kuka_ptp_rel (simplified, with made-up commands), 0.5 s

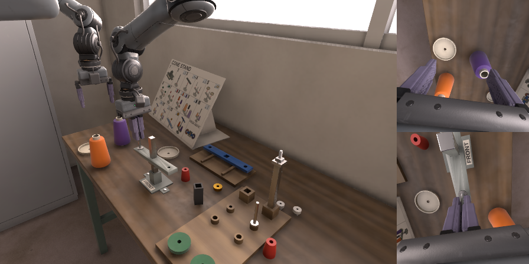R joints 71 -18 -117 79 -72 -13 97, 283 106 137, 0 -10 -99, -100 -4 0, 7. L joints 73 80 -116 128 -56 -27 33, 243 361 185, 0 0 -100, 99 -13 0, 94. Torso joints 553. Base. Camera -9 -592 528, 54 70 -46, 80 -61 1

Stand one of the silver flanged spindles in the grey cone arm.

R: PTP_REL {A1 -0.12, A2 -0.05, A3 0.01, A4 -0.18, A5 0.10, A6 0.11, A7 -0.15}
R: GRIP(19.8)
L: PTP_REL {A1 0.01, A2 0.06, A3 0.00, A4 0.00, A5 0.00, A6 0.00, A7 -0.04}
